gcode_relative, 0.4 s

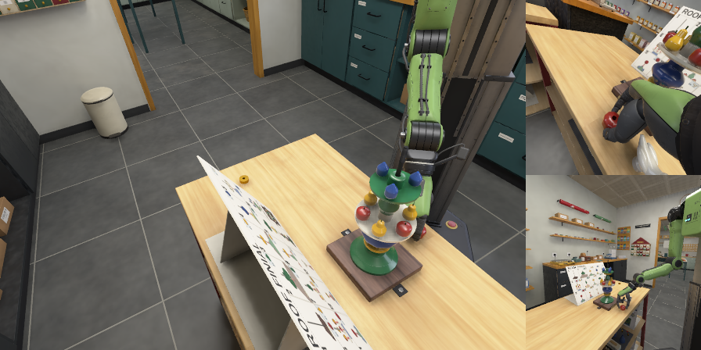R 452 -113 794, 4 21 -98, 98 -20 0, 20, tips 15 23 124, 15 72 125, 7 43 74, -10 40 66. Camera 975 -286 1403, -68 -28 -67, -31 95 -8

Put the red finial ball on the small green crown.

G91 G1 X-0.6 Y-0.4 Z31.7 A0.2 B-0.2 C0.3 S2.8
M100 (thumb) 1.1 15.4 -3.9
M100 (index) 2.2 -15.5 -3.0
M100 (middle) 0.0 -0.1 -3.7
M100 (ring) 0.0 0.2 -2.7
